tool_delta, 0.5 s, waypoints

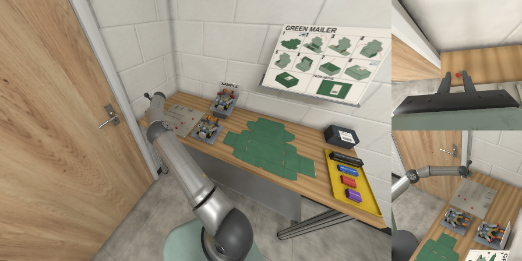R -334 585 764, -51 81 29, 49 0 87, 27. Base. Head -21 44. Camera 627, 0 69 72, 100 0 0

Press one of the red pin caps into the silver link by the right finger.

R490500526500500500500 B500500500 E501500
